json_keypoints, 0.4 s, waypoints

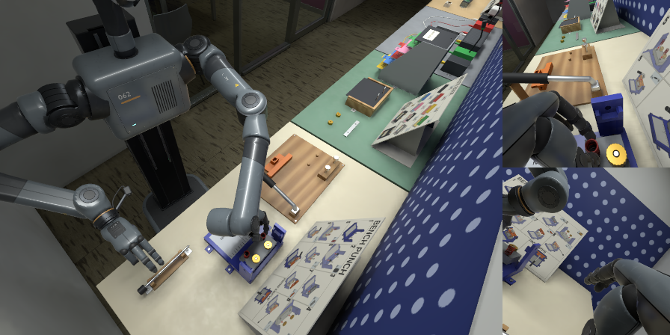R 479 -245 139, 49 8 -87, 86 13 50, 96, tips 17 -13 122, 29 106 123, 6 107 125, -13 40 67. L 618 72 68, 37 7 -93, 41 -91 9, 6, tips 16 -30 123, 25 -59 125, 6 -45 64, -14 -43 57. Base. Camera 821 -183 874, -44 40 -80, 64 77 4
{"right": {"points": [420.6, -253.8, 243.7, 429.5, -252.0, 110.7, 529.2, -237.3, 168.2], "thumb": [16.8, -13.0, 121.8], "index": [29.1, 106.0, 123.5], "middle": [5.6, 107.0, 124.6], "ring": [-13.1, 40.0, 66.9]}, "left": {"points": [573.3, 63.1, 179.5, 623.2, 60.2, 69.7, 612.7, 83.4, 67.3], "thumb": [16.2, -30.0, 123.3], "index": [24.6, -59.3, 124.8], "middle": [5.6, -44.8, 63.8], "ring": [-13.5, -42.6, 56.5]}, "base": [0.0, 0.0, 0.000]}

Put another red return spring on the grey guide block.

{"right": {"points": [420.6, -253.5, 243.7, 429.5, -251.8, 110.8, 529.2, -237.1, 168.2], "thumb": [16.8, -12.7, 121.9], "index": [29.1, 105.9, 123.5], "ring": [-13.0, 40.1, 67.2]}, "left": {"points": [573.5, 63.2, 179.4, 624.4, 58.1, 69.7, 611.9, 85.8, 66.9], "thumb": [16.0, -25.6, 123.4], "index": [24.7, -62.4, 124.8], "ring": [-13.4, -42.6, 56.4]}}
